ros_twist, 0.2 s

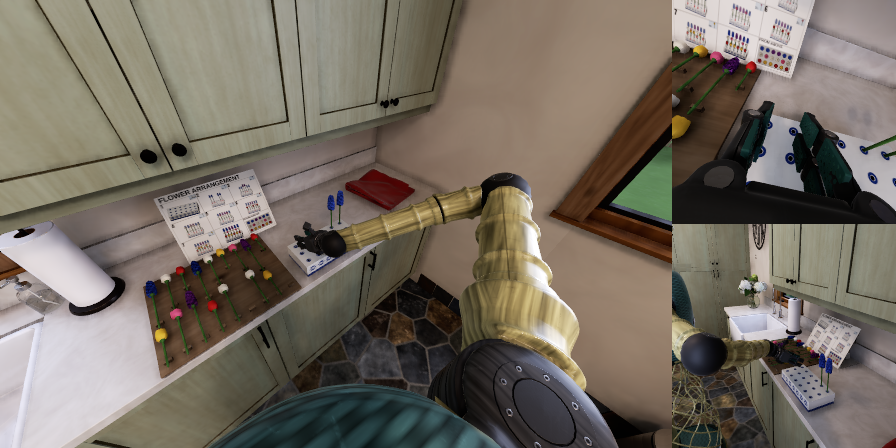R 753 -287 131, 84 11 -53, 13 -99 0, 37. Base. Camera 122 -46 760, 65 -41 -64, -53 -85 0

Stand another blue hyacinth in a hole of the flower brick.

twist: {linear: {x: 0.042, y: 0.233, z: -0.016}, angular: {x: -0.07, y: 0.57, z: 0.00}}
gripper: {position: 0.040}
cmd_vel: {linear: {x: -0.001, y: 0.000}, angular: {z: 0.00}}
